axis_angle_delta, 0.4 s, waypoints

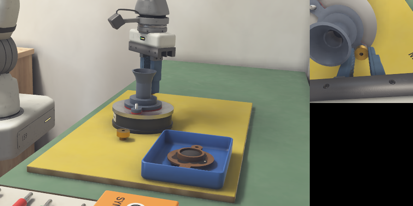R 517 -139 85, 0 0 -100, -72 70 -1, 23. Camera 694 -1129 325, -16 95 -27, 98 18 4

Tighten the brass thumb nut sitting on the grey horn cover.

position: 0.0 0.0 0.0; rotation: 0.00 0.00 1.00 21.8; gripper: 3.8
